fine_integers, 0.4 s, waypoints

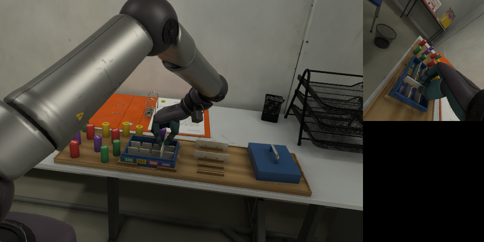R 589 -235 76, 15 6 -99, 17 98 8, 0, tips 15 38 124, 24 52 125, 6 53 125, -10 43 56, -22 41 51. Base. Camera -205 -222 538, 90 -7 -44, -4 -100 8
58893,-23538,7599,2673,29784,1065,0,1502,3809,12377,2411,5181,12521,571,5278,12514,-1043,4328,5573,-2185,4142,5090,0,0,0

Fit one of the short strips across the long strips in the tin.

58988,-23534,6813,2795,30554,1173,0,1675,4519,12169,2305,4844,12420,617,4934,12335,-1066,4363,5545,-2141,4137,5091,-5,2,0
